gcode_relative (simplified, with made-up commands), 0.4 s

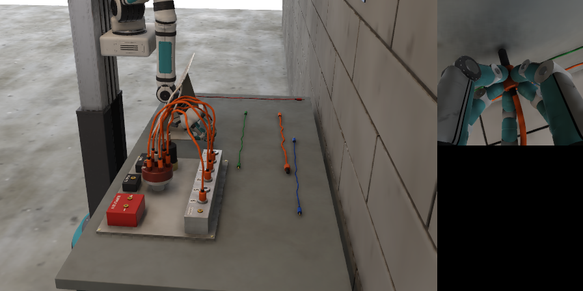R 429 -244 44, 66 10 -75, 71 24 66, 19, tips 0 -18 145, 15 -5 146, 10 13 145, -11 14 145, -14 -6 146. Base. Camera 635 -2005 832, -9 90 -42, 100 10 0

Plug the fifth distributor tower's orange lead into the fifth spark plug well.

G91 G1 X0.0 Y0.0 Z0.0 A0.0 B0.0 C0.0 S55.6
M100 (thumb) 0.0 -17.2 0.7
M100 (index) 19.3 -6.4 1.2
M100 (middle) 13.6 18.3 1.3
M100 (ring) -14.2 19.6 1.3
M100 (little) -19.6 -6.7 1.1
